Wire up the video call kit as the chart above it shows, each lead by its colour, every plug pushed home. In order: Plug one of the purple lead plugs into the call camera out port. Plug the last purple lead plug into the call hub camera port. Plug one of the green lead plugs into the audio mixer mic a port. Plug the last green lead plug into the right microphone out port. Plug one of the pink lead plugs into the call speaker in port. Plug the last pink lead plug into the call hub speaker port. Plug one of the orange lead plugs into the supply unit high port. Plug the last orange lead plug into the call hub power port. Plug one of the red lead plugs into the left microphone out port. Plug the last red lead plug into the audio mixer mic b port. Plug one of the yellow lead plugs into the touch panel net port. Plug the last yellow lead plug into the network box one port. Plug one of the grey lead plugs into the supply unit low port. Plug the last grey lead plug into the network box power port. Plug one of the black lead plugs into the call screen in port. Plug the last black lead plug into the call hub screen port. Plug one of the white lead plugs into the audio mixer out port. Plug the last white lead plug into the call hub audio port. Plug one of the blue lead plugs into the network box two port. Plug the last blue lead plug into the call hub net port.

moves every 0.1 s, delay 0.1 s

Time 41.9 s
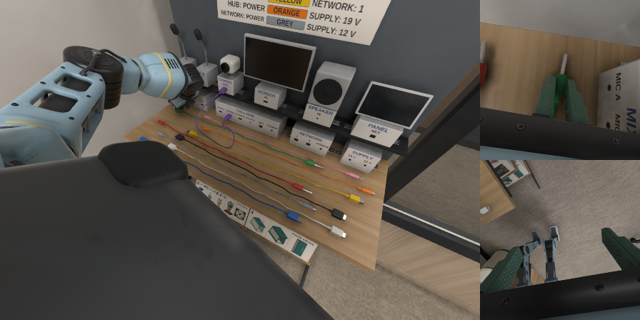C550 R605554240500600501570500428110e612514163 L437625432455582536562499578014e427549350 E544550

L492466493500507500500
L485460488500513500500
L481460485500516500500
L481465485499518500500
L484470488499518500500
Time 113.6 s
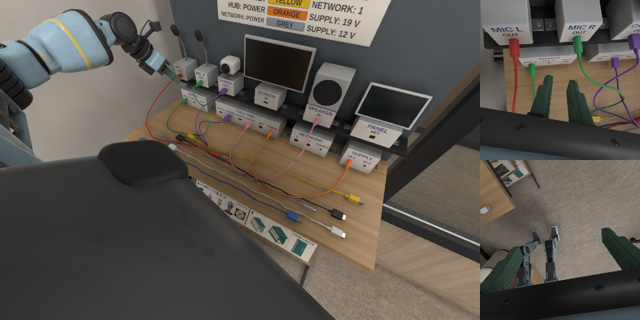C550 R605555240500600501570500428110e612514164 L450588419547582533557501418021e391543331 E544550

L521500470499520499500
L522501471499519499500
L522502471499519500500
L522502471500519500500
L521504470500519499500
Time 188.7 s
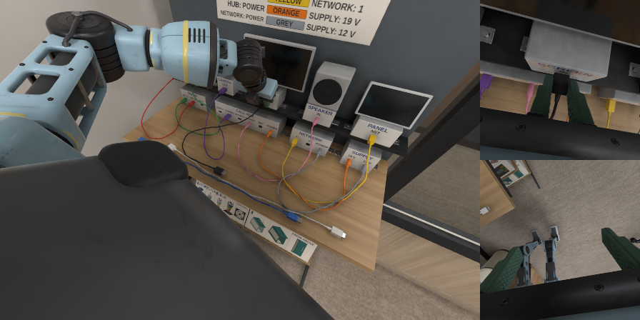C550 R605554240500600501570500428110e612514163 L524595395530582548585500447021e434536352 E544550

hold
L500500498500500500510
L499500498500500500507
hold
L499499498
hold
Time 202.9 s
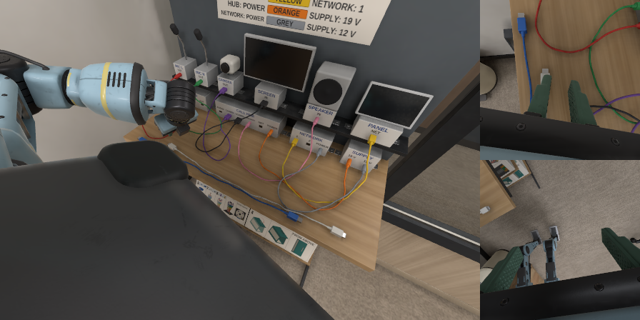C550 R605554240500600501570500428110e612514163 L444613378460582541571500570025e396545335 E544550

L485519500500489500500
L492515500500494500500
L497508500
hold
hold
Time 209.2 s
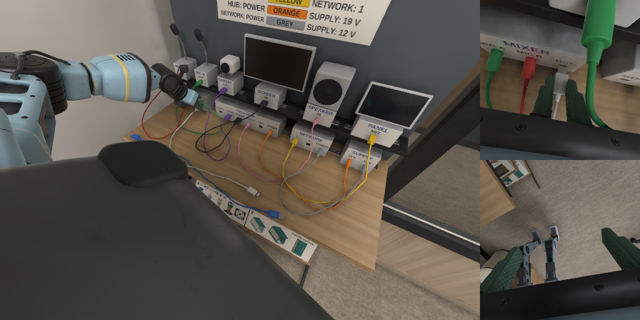C550 R605554240500600501570500428110e612514164 L461620428530582549585500447017e405548341 E544550

L504500505
hold
hold
L504500506
L505500508
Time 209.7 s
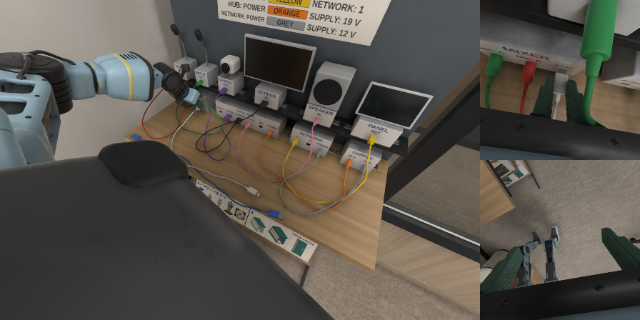C550 R605554240501600501570500428110e612514164 L462620429530582548585500447017e406549342 E544550

L505500508
hold
hold
L506501508502500499500
L507501511503500499500
L507501510
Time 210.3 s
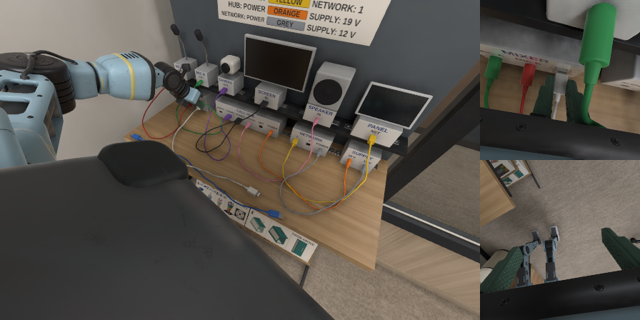C550 R605554240501600501570500428110e612514164 L462620430530582548585500447017e407549343 E544550

L507500511502500499500e508499504
Le508498505
L507500511
hold
hold
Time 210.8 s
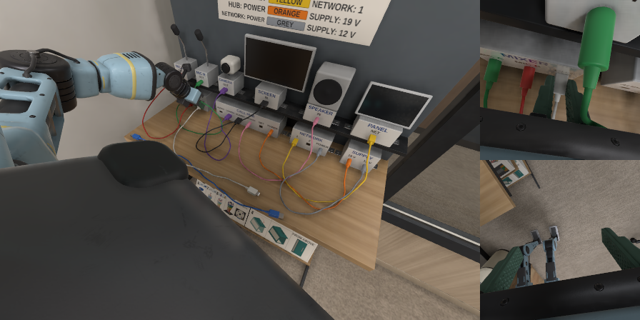C549 R605554240501600501570500428110e612514164 L463620430530582549585501447017e408548344 E544550

L503500505501499499500
L500500499500499500500
L500500498
hold
hold
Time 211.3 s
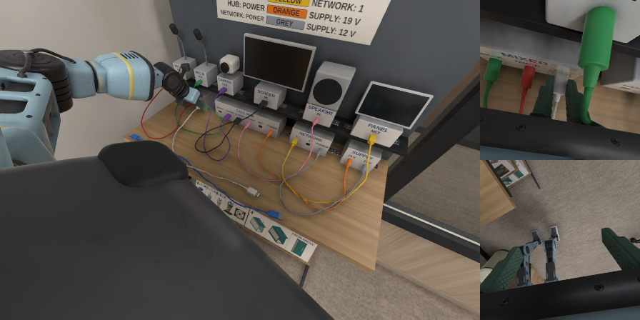C550 R605554240500600501570500428110e612514163 L462620429530582549585501447017e406548342 E544550

hold
L500500498499501500510
L500500498499501500507
hold
hold
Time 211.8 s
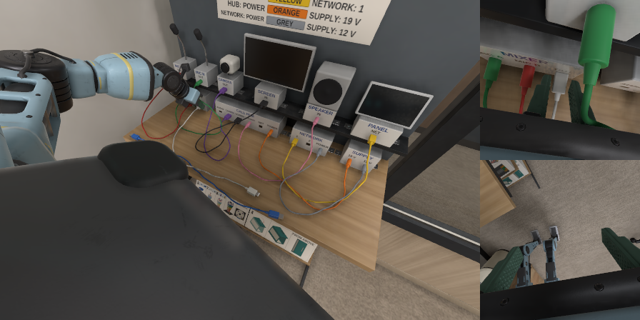C550 R605554240500600501570500428110e612514164 L462620429530582549585500447024e406548342 E544550

L499500500
L496495495
L489489489501499500500
L476483482
L466480476
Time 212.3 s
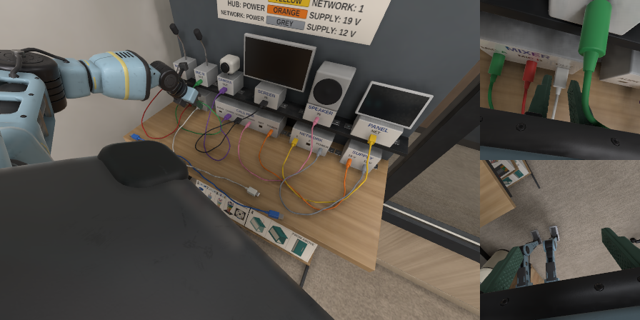C550 R605554240500600501570500428110e612514163 L459617426530582549585501447024e399546338 E544550

L461478473500501500500
L464476472500502500500
L479469471499506500500
L497462470499511500500e478499474
L514463469500515500500
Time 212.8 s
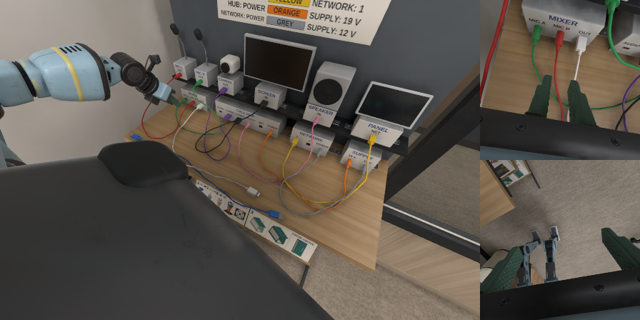C550 R605554240500600501570500428110e612514163 L443600409534582547580501441024e382543321 E544550

L524468468500517500500
L529480467499518500500
L531490467499519499500
L531500467499519499500
L530506467500519499500
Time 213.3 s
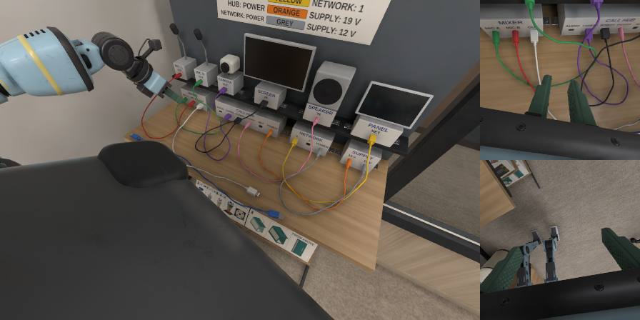C550 R605554240500600501570500428110e612514164 L455591393546582535560501420024e379542318 E544550

L530511467500519500500e502505504
L530513467499519500500
L531513467499519499500
L530515466499519500500
L530513467500519500500
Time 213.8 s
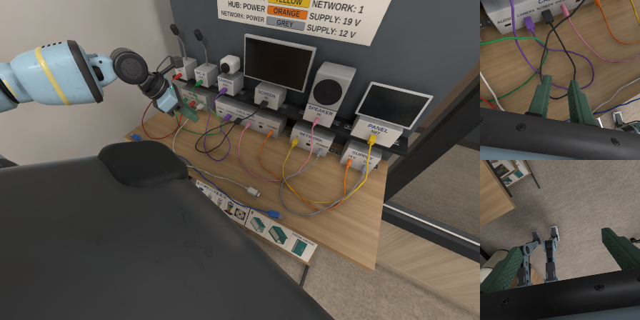C550 R605554240500600501570500428110e612514164 L473598374556582515525500403024e381544321 E544550

L529513467500518499500
L529513467500518499500
L530513467500518500500
L530513467499519500500
L529512467499519500500
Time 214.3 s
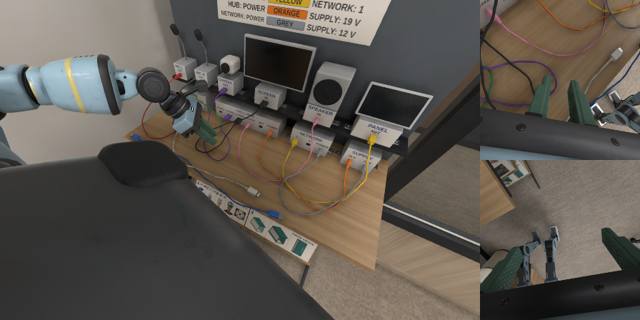C550 R605554240501600501570500428110e612514164 L487605357558582498495501400024e388544329 E544550

L529511467500518500500
L530511467500518499500
L530511467500518499500
L529511468499518500500
L528512469499518500500e533504522
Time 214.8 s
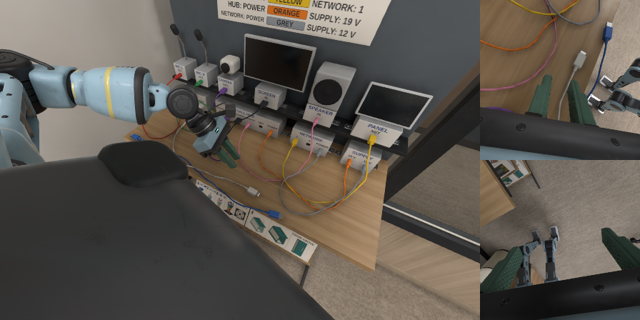C550 R605554240501600501570500428110e612514164 L505612338553581476458500409024e402547340 E544550

L525514472500516500500
L518513481501511500500
L509513490500505500500
L503508497
L500503499
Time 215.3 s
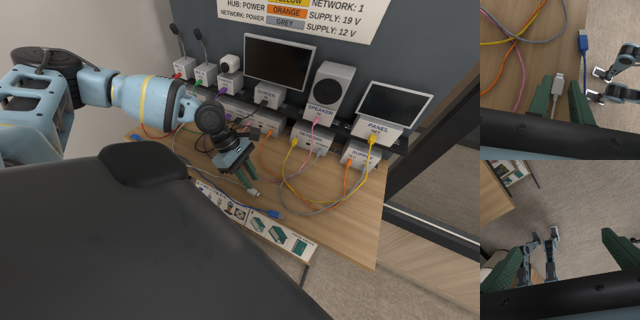C550 R605554240500600501570500428110e612514163 L512618329548581467443500418024e413548346 E544550

hold
hold
L500508500501500500497
L500516500
L500518500
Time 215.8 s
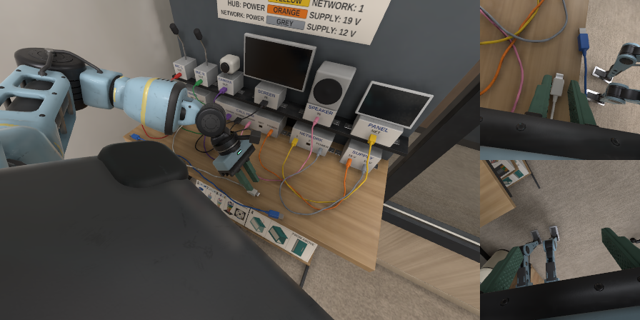C550 R605554240500600501570500428110e612514164 L512620328548582468443501417021e414549346 E544550

L500515500
L500510500
L499507500
hold
L500501500
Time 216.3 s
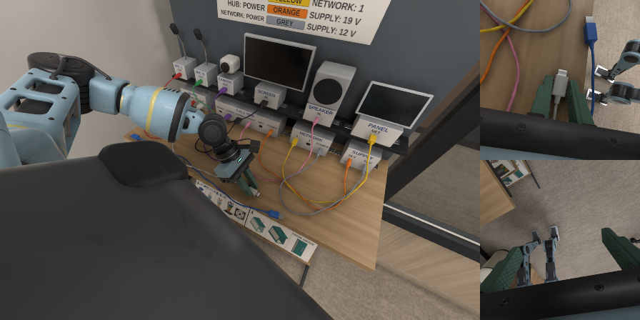C550 R605554240500600501570500428110e612514163 L512626328548582468443501418021e415551346 E544550

hold
L500500500500500499479
hold
L500500500
hold
hold
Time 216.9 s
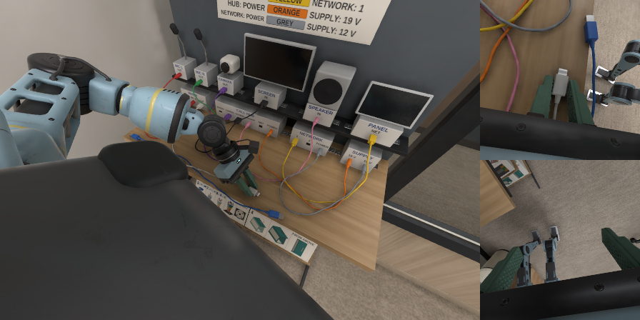C550 R605554240500600501570500428110e612514163 L512626328549581468443501418018e415551346 E544550

hold
hold
hold
L499490501500499501500
L497479503501497501500
L493473511501491500500
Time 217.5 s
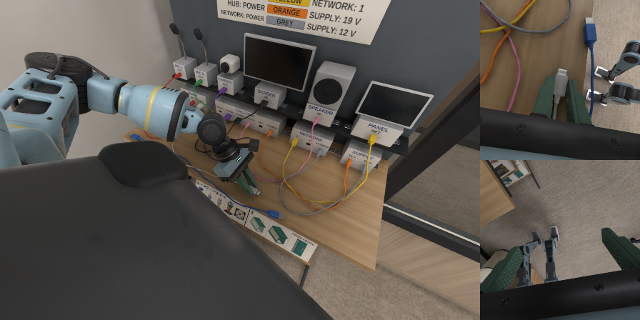C550 R605554240500600501570500428110e612514163 L512622329549582469445501416017e413550345 E544550

L488473519500485500500
L485477523500482500500
L485482523500481500500
L486485523500481500500
L486486523500481500500
